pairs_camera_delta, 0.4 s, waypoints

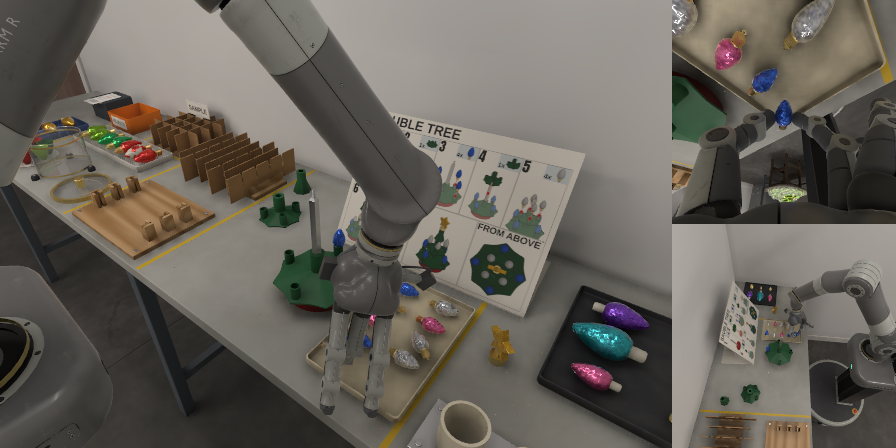R 8 178 654, -26 80 54, 8 57 -81, 21, tips 0 -23 175, 30 115 165, 0 21 178, -30 116 165. Base. Camera 571, -2 -83 -56

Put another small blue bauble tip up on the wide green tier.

position x=+5 y=-62 z=-12 rotation rx=+19.1 ry=-23.5 rz=-9.5 grip=-14 thumb thumb_x=+0 thumb_y=+3 thumb_z=-1 index index_x=+0 index_y=-8 index_z=+5 middle middle_x=+0 middle_y=-6 middle_z=-2 ring ring_x=+0 ring_y=-3 ring_z=+2
